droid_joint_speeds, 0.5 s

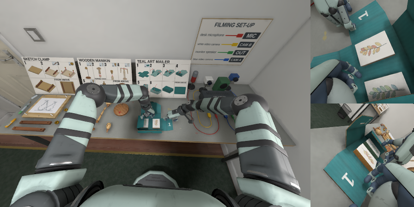R joints 99 19 27 77 -13 -34 -98, 507 -83 4, -1 9 -100, -5 99 9, 29, tips 13 11 91, 13 69 91, 5 36 63, -8 34 56. L joints 99 10 54 76 50 -16 -78, 505 85 26, -27 42 -87, -46 73 49, 42, tips 12 -2 98, 12 -76 99, 5 -37 62, -8 -34 56. Torso joints 733. Base. Camera 129 3 665, 63 3 -78, 5 -100 0

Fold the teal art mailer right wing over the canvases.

[-0.02, -0.01, 0.00, -0.03, -0.01, -0.01, -0.01, 0.63, 0.000, 0.000, 0.000, 0.000, 0.000, 0.000, 0.000, 0.000, 0.000, 0.000, 0.000, 0.000, 0.00, 0.00, 0.00, 0.00, 0.00, 0.00, 0.00, 0.41, -0.001, 0.000, 0.002, 0.000, 0.000, 0.000, 0.000, 0.000, 0.000, 0.000, 0.000, 0.000, 0.000, 0.000, 0.000, 0.000]
